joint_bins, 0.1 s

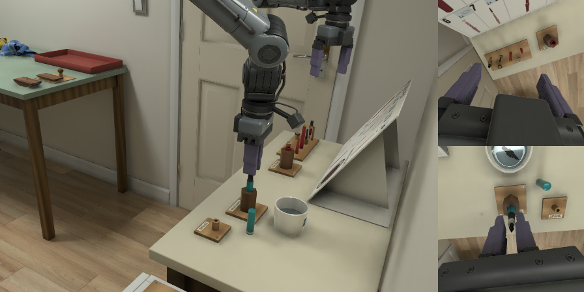R joints 61 22 -112 86 -54 -24 -66, 370 -112 120, 0 0 -100, 60 -80 0, 19. L joints -40 5 -3 140 8 -100 -2, 205 246 273, 0 0 -100, 0 -100 0, 94. Torso joints 786. Base. Camera 992 -581 518, -78 47 -41, 50 87 6

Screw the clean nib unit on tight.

134 125 118 129 133 132 92 53 128 128 128 128 128 128 128 255 128 128 128 128
